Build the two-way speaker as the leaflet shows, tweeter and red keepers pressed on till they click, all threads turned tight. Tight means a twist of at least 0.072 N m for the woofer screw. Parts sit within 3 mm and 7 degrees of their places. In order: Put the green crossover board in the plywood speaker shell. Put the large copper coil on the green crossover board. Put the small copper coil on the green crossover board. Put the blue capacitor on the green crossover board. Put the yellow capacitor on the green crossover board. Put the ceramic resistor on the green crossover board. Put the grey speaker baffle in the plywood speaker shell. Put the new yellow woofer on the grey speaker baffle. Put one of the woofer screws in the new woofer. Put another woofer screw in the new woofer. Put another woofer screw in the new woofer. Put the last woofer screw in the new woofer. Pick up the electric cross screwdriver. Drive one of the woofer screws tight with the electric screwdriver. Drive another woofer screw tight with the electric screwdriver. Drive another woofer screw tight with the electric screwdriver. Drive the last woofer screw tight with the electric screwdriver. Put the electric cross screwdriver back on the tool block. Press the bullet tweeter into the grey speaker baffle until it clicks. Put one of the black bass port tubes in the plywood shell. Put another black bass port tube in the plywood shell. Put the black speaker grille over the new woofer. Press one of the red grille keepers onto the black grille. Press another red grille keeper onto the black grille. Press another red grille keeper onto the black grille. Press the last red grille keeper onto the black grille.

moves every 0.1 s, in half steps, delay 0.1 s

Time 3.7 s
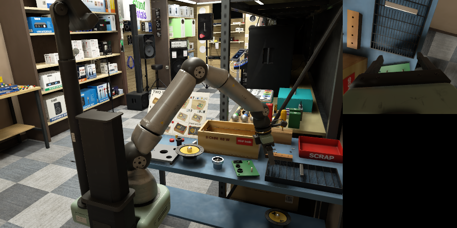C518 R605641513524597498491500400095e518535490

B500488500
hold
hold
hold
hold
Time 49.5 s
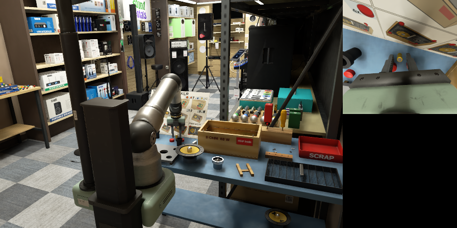C518 R501659630500600500600500494035e495558550

hold
hold
hold
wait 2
R504486498
R511468493
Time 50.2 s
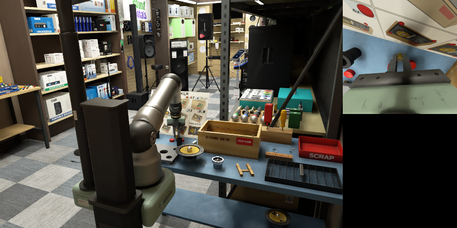C518 R501660630500600500600500494014e495558550

R530448483
R552434473
R570428465e542450460
R576430460
R582432460
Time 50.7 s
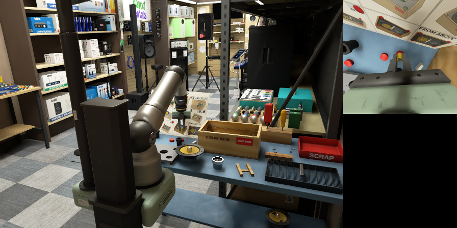C518 R511645624500600501600500494014e501547543

R582432457
R583436455
R585444457
R590462456
R594484452
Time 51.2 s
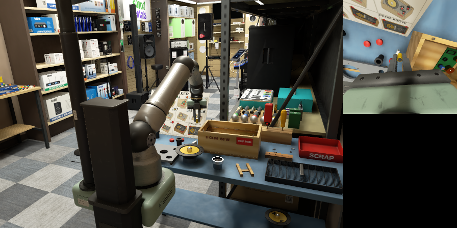C518 R534627613500600501600500494014e511537531

R594510452
R593532453
R592548455
R590554453
R589556455
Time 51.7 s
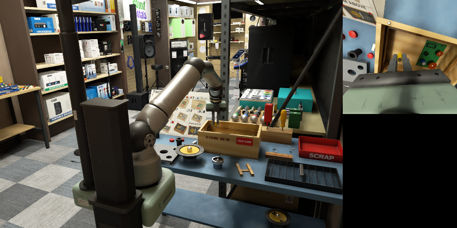C518 R560631600500600500600500494014e523540524

R587558456
R583556458
R575554462498502499500
R553542472e530542489
R530528483
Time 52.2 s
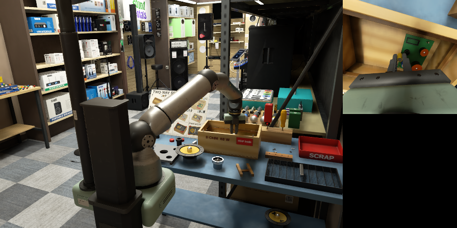C518 R583647588500600500600500493014e534552521

R512512492
R503502500
hold
hold
R500506500
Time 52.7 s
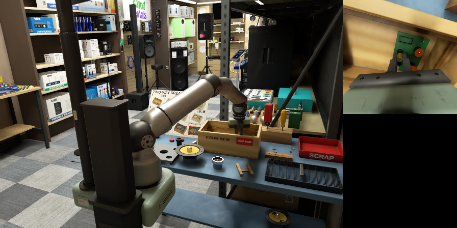C518 R587650586500600500600500493014e537556520

R500514500
R502520501
R502522501
R500518500
R500512500
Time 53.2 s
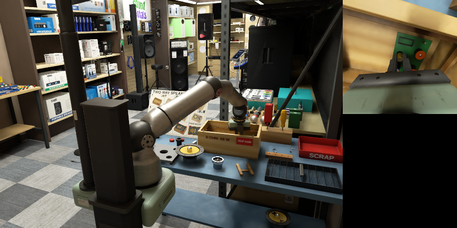C518 R587655586500600500600500493014e538558521

hold
hold
R500502500500500500510
R500502500500500500508
hold
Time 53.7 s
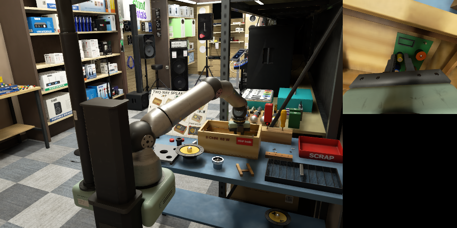C518 R587656586500600500600500493024e538559521

hold
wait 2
R500484500
R498464499
R496438502500502500500
R490420502500510500507
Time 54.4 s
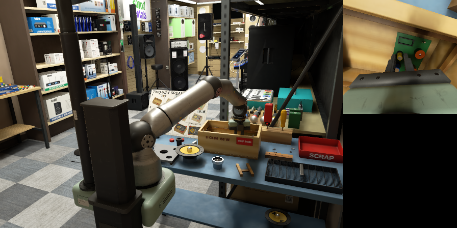C518 R587652586500600500600500493022e537557520

R475420508498526499500
R458430512498542496500
R442444519497558495500
R433450519497568492510
R431454520497570492500
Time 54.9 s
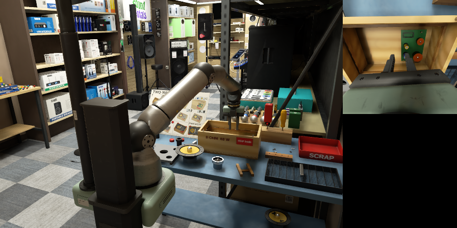C518 R578633589503600498593497463029e528542520

R429454521499570492500
R431456520501572490500
R431458520501572490506
R431466520501570490500
R431478520502570489500
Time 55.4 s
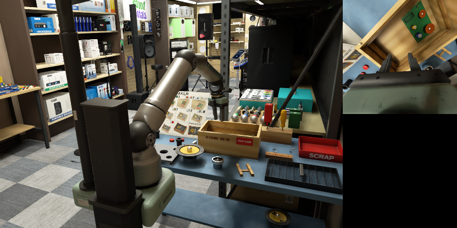C518 R559620594509599494548490413045e510529525

R429490521503572487500
R429498521503570487500e449492520
R432502521505570485500
R433504519506570487500
R435510518506564487500
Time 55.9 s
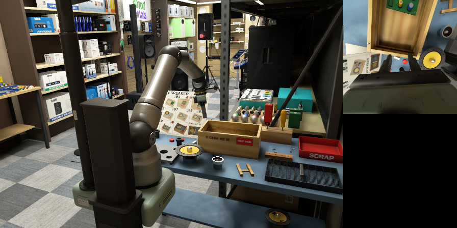C518 R540617600516598489482491402045e495526531

R444524516506556487500
R461548512505538491500
R479568506502522494500
R493580502
R496586502
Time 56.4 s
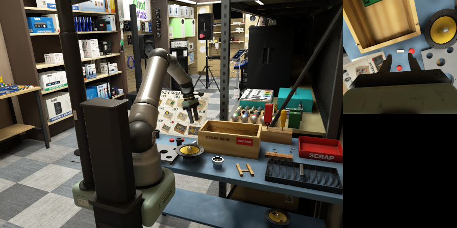C518 R527627603520597485441500419045e484529537

R500586500
R500580500
R500558500
R500536500
R500516500
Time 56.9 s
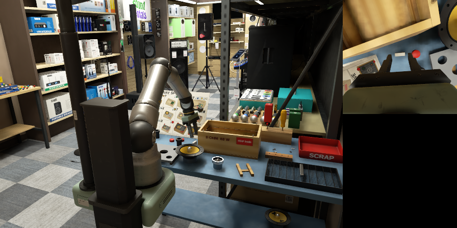C518 R527649603520597485441500419045e485540544

hold
hold
hold
R500508500
R500518500502502501500
R499530502
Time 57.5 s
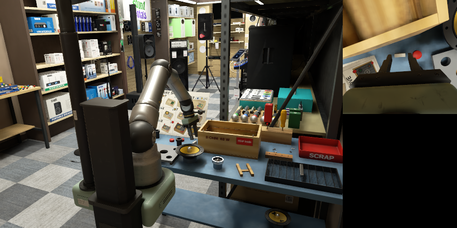C518 R527652603520597486441500419045e485541545

R499536502
R499532502
R500520500
R500508500
hold
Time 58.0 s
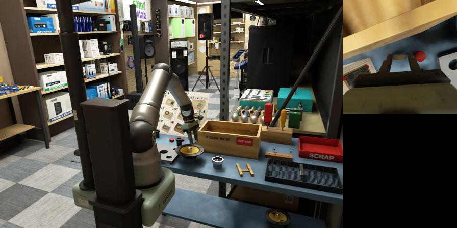C518 R527659603519597486440500420045e486545547

hold
R500500500500500500460
R500500500500500500460
R500500500500500500465
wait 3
R503484500
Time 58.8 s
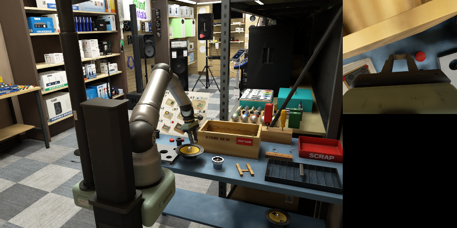C518 R527659603519597486440500420035e486546547

R503466500499498502500
R506438500499496502500
R510414498500492503500e507450467
R515398497500488503500e510444461
R521396497500486503500e510448461
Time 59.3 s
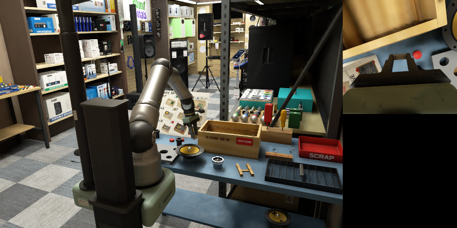C518 R528646603518597487443499418035e487538543

R528410498500478503500e518458463
R545428494500466506500e530468465
R565456492499452507500e543482468
R576484491502440507500
R583508489502434507500
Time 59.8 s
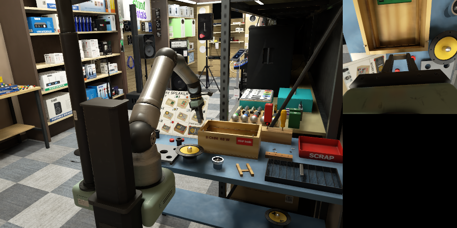C518 R539625602517598492469498405035e494528533

R587520488503432505500
R587536490505432504500
R587546490504430501500
R586548489506430500500
R587550488507432498500
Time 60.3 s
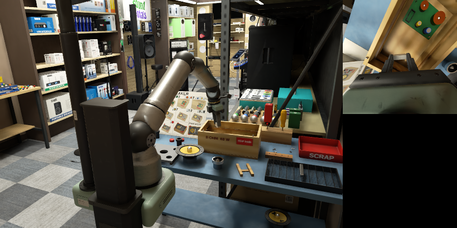C518 R562632599514599505532500405035e513533527

R589550489507432495500
R586550489505432494500
R580548490507436492500
R570544492507444492500
R551536493504460493500
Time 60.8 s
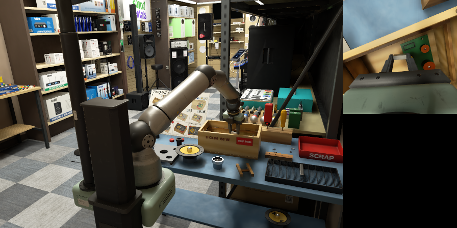C518 R585645596510598518582502443035e533548519

R528524495502476494500
R511510499
R503502500500498500500
hold
R500500500
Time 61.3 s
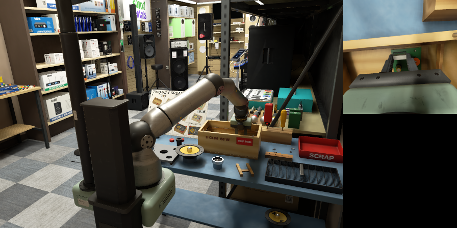C518 R593651595509597522592500462035e539555517

hold
R500506500
R500510500
R500516500
R500520500
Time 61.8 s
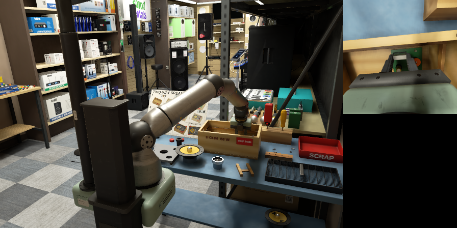C518 R593652595509597522592500462035e539556517

R500518500
R500510500
R500504500
hold
hold
R500504500500500500510
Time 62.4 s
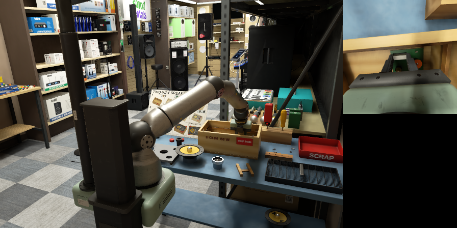C518 R593655595509597522592500462035e539558518

R500504500500500500508
hold
hold
hold
hold
R500484500
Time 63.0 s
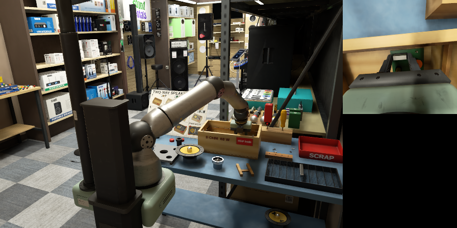C518 R593656596509597522592500462043e539558518

R500464500
R497436500
R493416499e490452481
R474416496
R450430491496500502509
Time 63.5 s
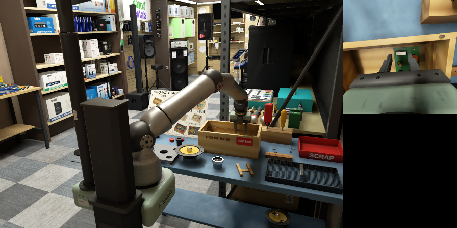C518 R592640595510597522592500461043e538550515

R421448491
R403460488495500503504
R395468484495500503500
R395470484495500503500
R394472483493500505500
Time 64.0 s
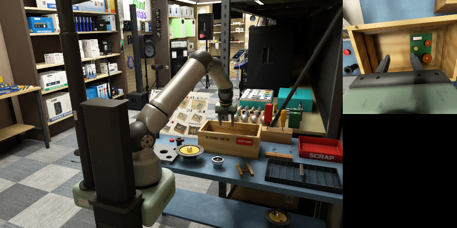C518 R568628592508598518592500462056e526530511

R392474484492500503500
R390480484492500503500
R391486483495500503506
R391492483495500503500
R390498484492500503505
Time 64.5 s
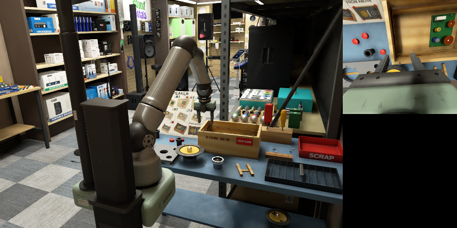C518 R538622587506599513592500461062e511516508

R391508486492500503500e460480500
R395520484495500503500
R398532484495500503500
R400544485495500503500
R404552486495500503500
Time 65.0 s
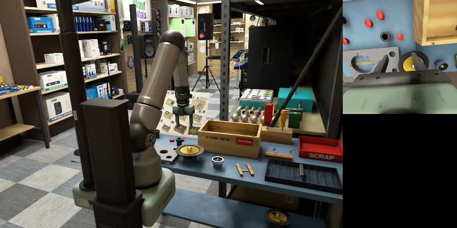C518 R509627582503600507592500461065e499510509

R405556485495500503500
R404556486495500503500
R405556487495500503500
R411554487496500502500
R420550486496500502500
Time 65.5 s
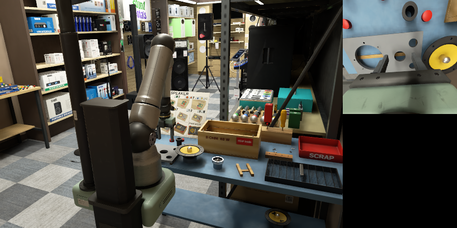C518 R483643578501600502592500461065e490513519

R443538490
R467526495499500502500
R484512497
hold
R500500500
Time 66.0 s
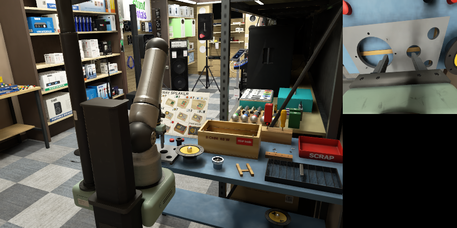C518 R472650576500600500592500461065e483517526

hold
hold
R500508500
R502516501
R502528501498500499500
R503534500
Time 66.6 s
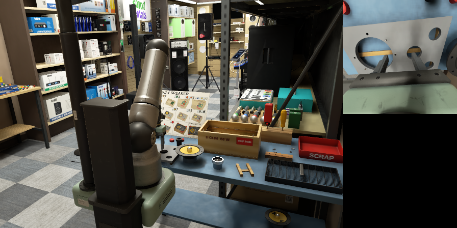C518 R472653577500600500592500461065e483518527

R500530500
R500518500
R500508500
hold
hold
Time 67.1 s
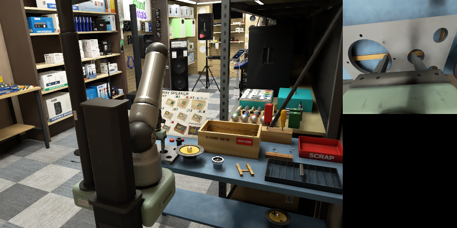C518 R472658576500600500592500461065e483522531

R500500500500500500460
R500500500500500500460
R500500500500500500460
R500500500500500500490
R500500500500500500490
R500500500500500500490
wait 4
R502484501
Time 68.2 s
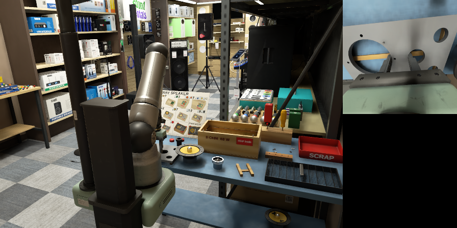C518 R472658576500600500592500461043e483522531

R504464501e515480476
R510434501e518464457
R520410501
R531400503
R546398505
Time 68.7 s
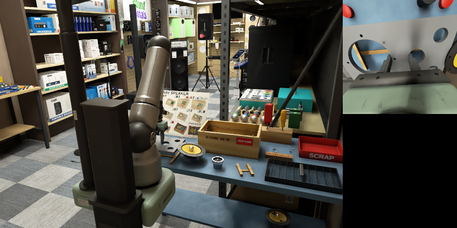C518 R475643577500600500592500461043e486515523

R559408505
R571424506
R587446509
R598468508
R607484510
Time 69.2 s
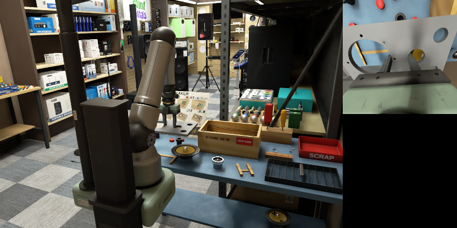C518 R495623579500600499592500461043e491507509

R610494510
R610498510
R611498508
R613498510
R610500510e557534504
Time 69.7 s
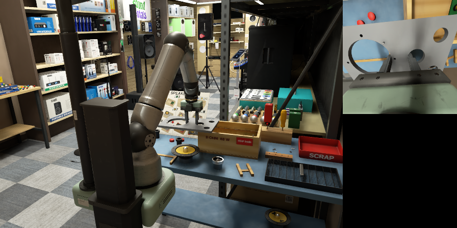C518 R525622581500600499592500461043e503512509

R610498510e557538504
R613498510e552540507
R610498510
R610500510
R610500510
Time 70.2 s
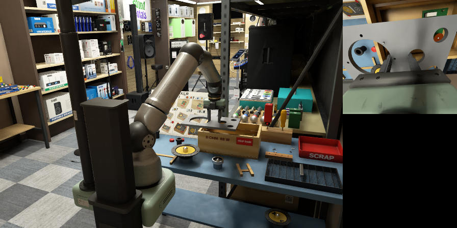C518 R555622584500600499592500461043e518523511

R606502509
R587512509503498500500
R566524506
R537528503
R513522500
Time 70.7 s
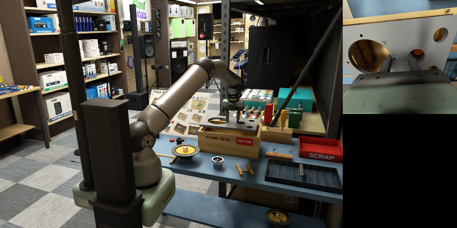C518 R579626587500600500592500462043e529538516

R502510501
hold
hold
hold
R500504500
R500510500
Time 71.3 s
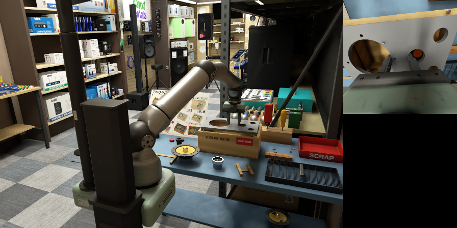C518 R580628587500600500592500462043e531540516

R500514500
R500514500
R500512500
R500506500
hold
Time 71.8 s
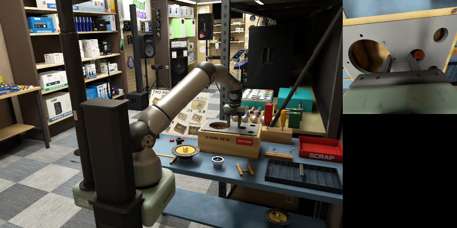C518 R580632587500600500592500462043e531542517

hold
R498508499
R498518499
R500530500
R500536500
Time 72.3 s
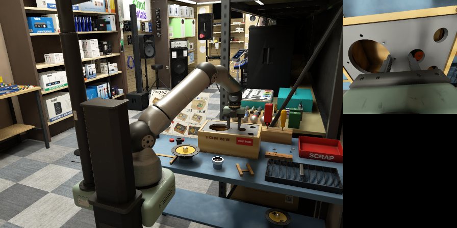C518 R580635587500600500592500462043e532543517

R500530500
R500516500
hold
hold
R500504500499500502510
hold
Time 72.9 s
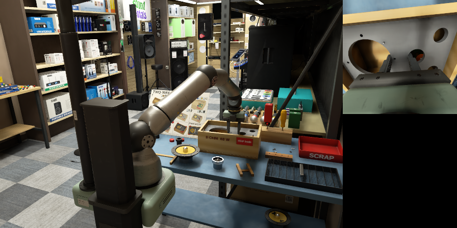C518 R580641587501600500592499462043e532546519

hold
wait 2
R500500500
hold
hold
R498484499500500500497
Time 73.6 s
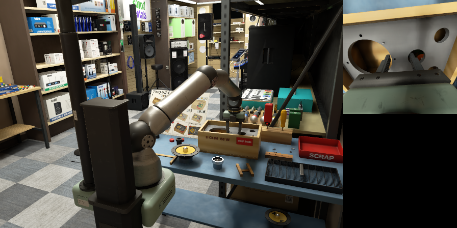C518 R580641587500600499592500462053e533547519

R495466496
R479446487
R458438475500502500497
R433444461
R415460451e459414449
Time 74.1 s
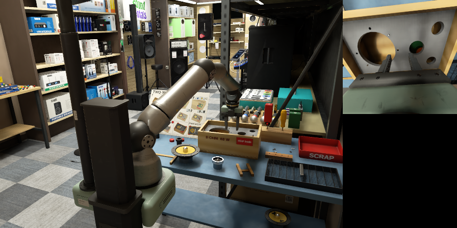C518 R575631584500600500592500461047e529537515

R406476446e455420448
R403488441
R402502442500502500500
R403512444502502501497
R405524442
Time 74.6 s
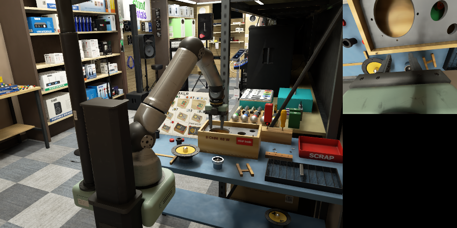C518 R550625569501600500592499461047e515515503

R408534445499502502500
R412540449
R421542454
R443532465
R466522479
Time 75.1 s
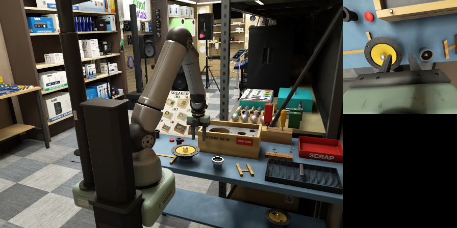C518 R526634554500600500591500459044e505507498

R484510491
hold
hold
hold
R495496503
R486490507
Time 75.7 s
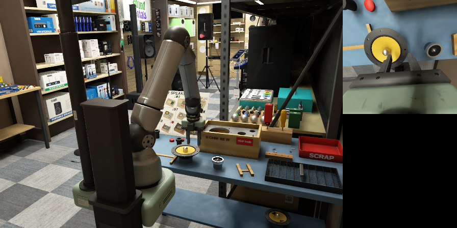C518 R521637551500600500591500460044e503507499

R470494517
R455500525
R456506523
R469508515
R484506507
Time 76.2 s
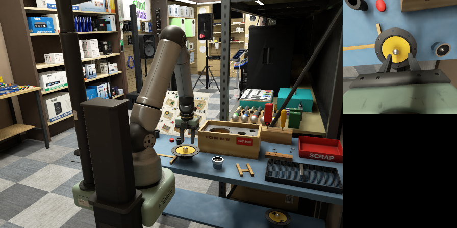C518 R513636556500600500591500459044e499507502

R495502503
hold
R500500500
R500502500
R500510500
R500520500
